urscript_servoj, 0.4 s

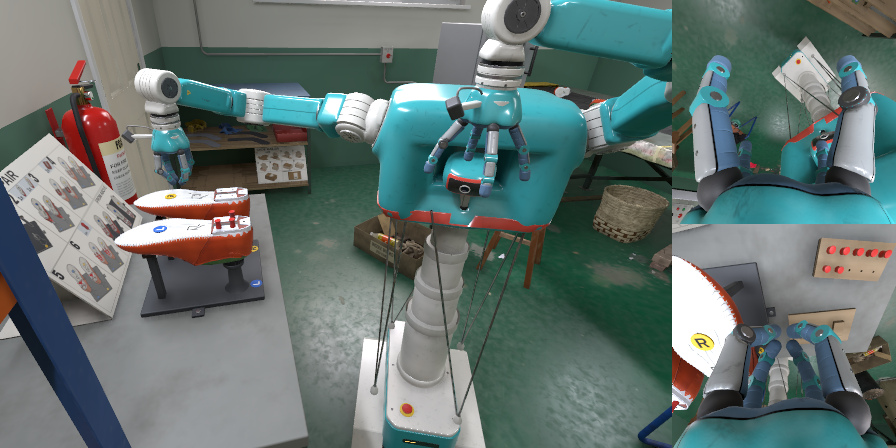R joints -47 76 65 94 -93 109 9, 171 -696 179, 0 0 -100, -88 47 0, 13, tips 0 -14 123, 13 0 123, 0 13 123, -13 0 123. L joints 121 23 -70 81 -61 97 -2, 350 -56 327, 0 0 -100, 0 -100 0, 126, tips 0 73 123, 73 0 123, 0 -73 123, -73 0 123. Torso joints 409. Base. Camera 911 -198 535, -85 -12 -51, -16 99 2
servoj([-0.8180, 1.3338, 1.1323, 1.6484, -1.6156, 1.8982, 0.1600]) # right
rq_move(228) # right
set_thumb([0.000, -0.014, 0.123]) # right
set_index([0.013, 0.000, 0.123]) # right
set_middle([0.000, 0.013, 0.123]) # right
set_ring([-0.013, 0.000, 0.123]) # right
servoj([2.1139, 0.4009, -1.2179, 1.4221, -1.0697, 1.6996, -0.0347]) # left
rq_move(0) # left
set_thumb([0.000, 0.073, 0.123]) # left
set_index([0.073, 0.000, 0.123]) # left
set_middle([0.000, -0.073, 0.123]) # left
set_ring([-0.073, 0.000, 0.123]) # left
set_torso([0.409])
set_base([0.000, 0.000, 0.0000])

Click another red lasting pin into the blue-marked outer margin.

servoj([-0.8499, 1.2194, 1.0626, 1.4260, -1.7405, 1.7687, -0.1297]) # right
rq_move(227) # right
set_thumb([0.000, -0.013, 0.123]) # right
set_ring([-0.013, 0.000, 0.122]) # right
servoj([2.1129, 0.4009, -1.2184, 1.4224, -1.0702, 1.6991, -0.0349]) # left
set_base([0.000, 0.000, 0.0001])
